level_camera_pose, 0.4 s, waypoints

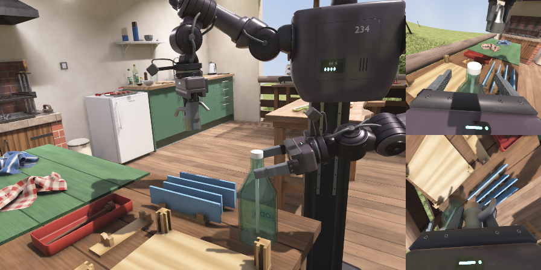R -37 164 707, 0 100 0, -32 1 95, 42. L 115 252 623, -97 23 12, 12 0 99, 102. Base. Camera 1239, -2 27 96, 100 6 0
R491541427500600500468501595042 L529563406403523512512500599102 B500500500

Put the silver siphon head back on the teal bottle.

R508543416501600500468500595022 L526583406402518506506500600110
